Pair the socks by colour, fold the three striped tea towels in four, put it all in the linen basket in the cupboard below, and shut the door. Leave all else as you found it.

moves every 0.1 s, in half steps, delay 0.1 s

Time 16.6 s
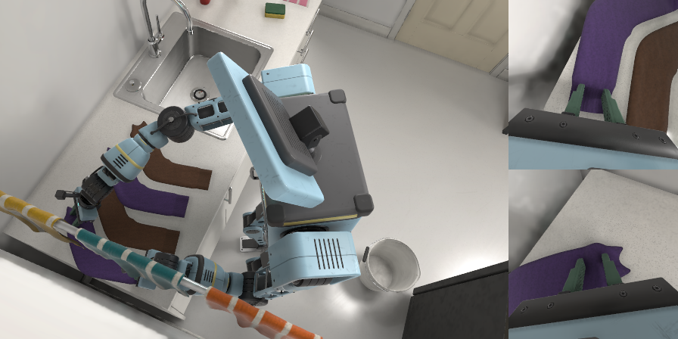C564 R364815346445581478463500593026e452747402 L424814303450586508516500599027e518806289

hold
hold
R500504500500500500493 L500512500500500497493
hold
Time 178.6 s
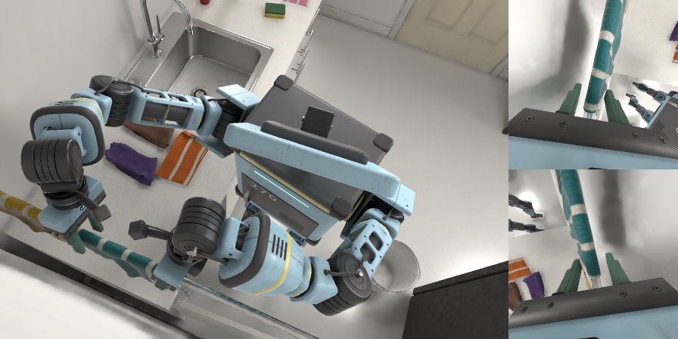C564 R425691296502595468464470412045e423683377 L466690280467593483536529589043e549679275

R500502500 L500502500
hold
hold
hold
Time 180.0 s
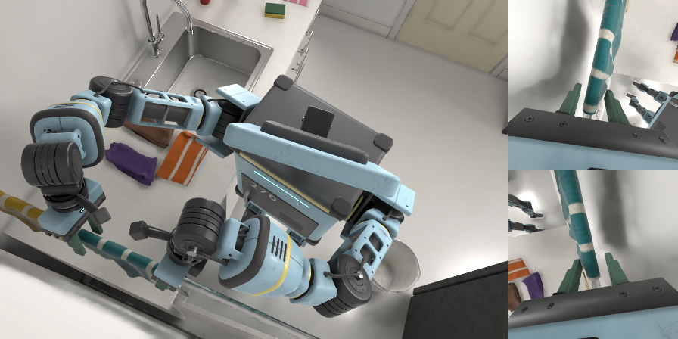C564 R425691296502595468464470412041e423683377 L466690280466592482536530588043e549679275

R500500500500500500496
R500500500500500500496
R500500500500500500496 L500500500500500500496
R500500500500500500496
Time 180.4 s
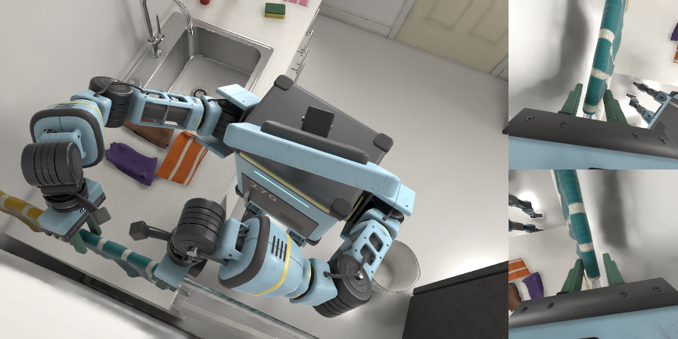C564 R425691296502595468464470412033e423683377 L466690280466593483536530588035e549679275

R500500500500500500496 L500500500500500500496
R500500500500500500496
R500500500500500500496 L500500500500500500496
R500500500500500500496
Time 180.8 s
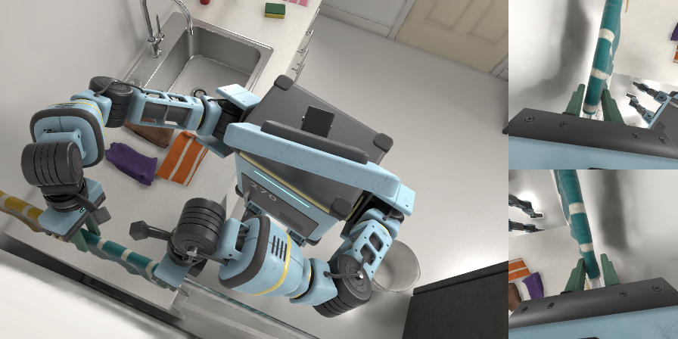C564 R425691296502595468464471411026e423683377 L466690280466593483536530588027e549679275

R500500497500500500496 L500500500500500500496
R500500497500500500496
L500500497500500500496
R499498496498500501496
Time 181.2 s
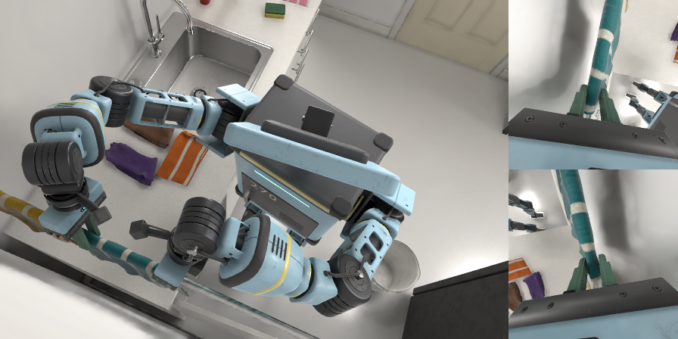C564 R425691297502595468464471411022e423683377 L466690280466592482536530588020e549679275

L500500500500500500496
R498498494498500501496
hold
hold
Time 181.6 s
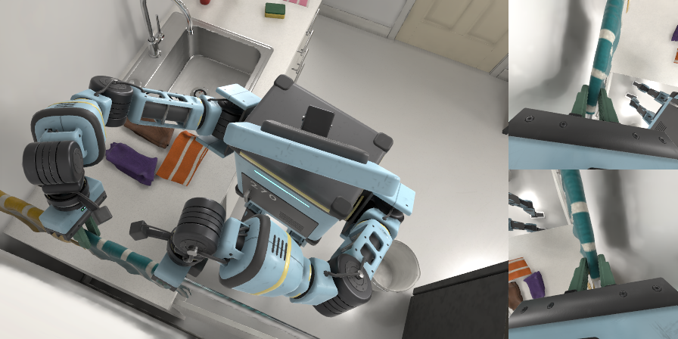C564 R425691297502595469464471411019e423683377 L466690280466592482536530588019e549679275

L501502502502500499496
R498498491497500500496
hold
hold
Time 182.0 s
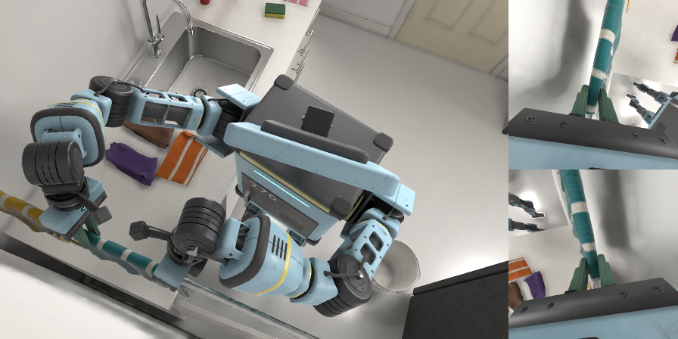C564 R426691297502595469464472411019e423683377 L466690280466592482536530588019e549679275

hold
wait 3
R498496494 L501498502
R498494494 L501496502
R498490494 L500496503
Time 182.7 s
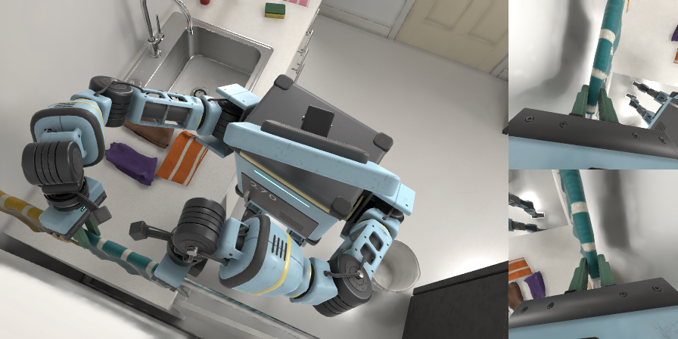C564 R425691297502595469464472411019e423683377 L466690280466593482536530589019e549679275

R499490496 L501494504500502500506
R501490494 L501494504
R499490493 L501494504500500500506
R499490496e505490503 L501494504
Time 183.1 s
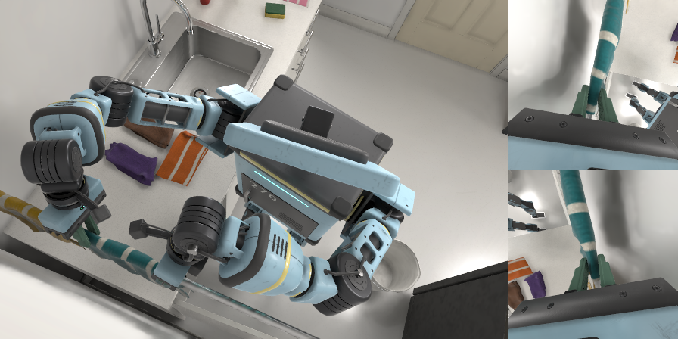C564 R426690297502595469464472411019e424682376 L466689280466592482536530588018e549678276

R499490496 L503494503
R499490496 L503494503
R499490496 L503492503
R499490496497500503506 L501494504502502499506
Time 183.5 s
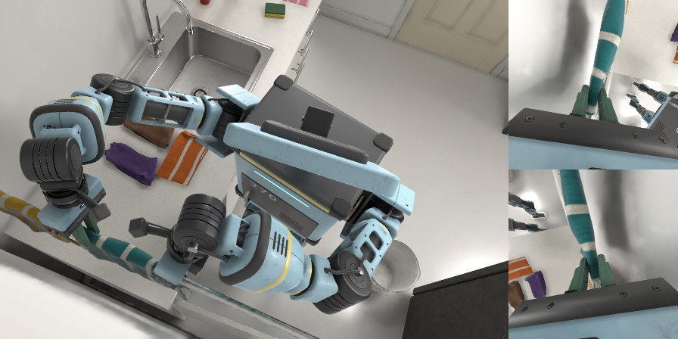C564 R426688298502595469464472411018e424681377 L466687281466592482536530588018e549678277

R498492494498500501506 L501494504
R498496494498500501506 L500496503502500499506
R499498496498500501506 L500498503502500499506
R500498497497500500506 L500498503502500499506
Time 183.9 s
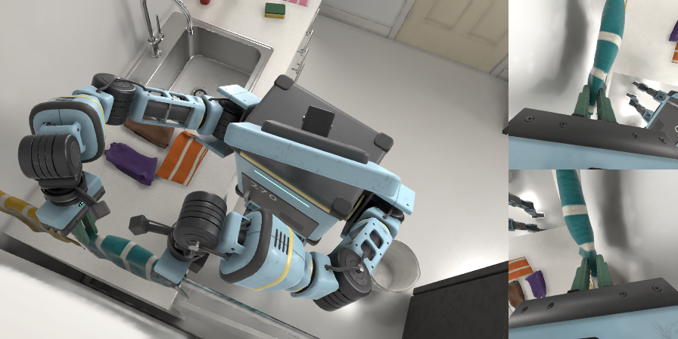C564 R426687298502595468464471412013e425680377 L467686281466593482536530588013e548677278

R500496497499500498506 L500496503500500500506
R500494500500500500506 L500494503500500500506
R500494500498500501506 L501494502
R501494502498500501506 L501494502500500500506
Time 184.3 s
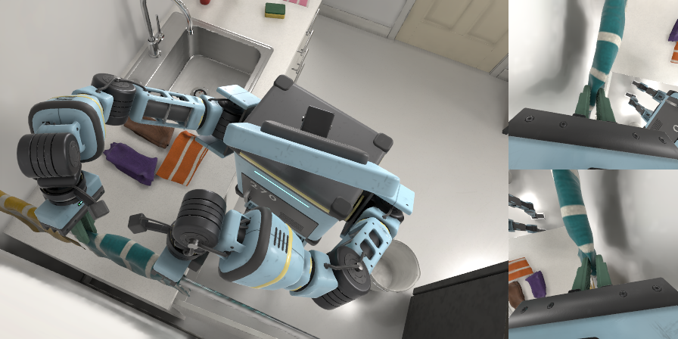C564 R426686297502595468463471412009e425680377 L467685282467593482536530588012e548676278

R501494502500500500506 L501494502
R501496502500498500506
R500498500500498500506
R500500500500500500506
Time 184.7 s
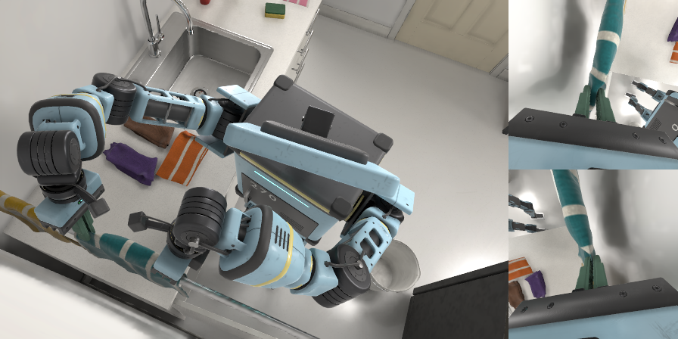C564 R426685298502594467464470412003e425680377 L467684282467593482536530588012e548676279

R500500500500500500506
R500500500
hold
hold
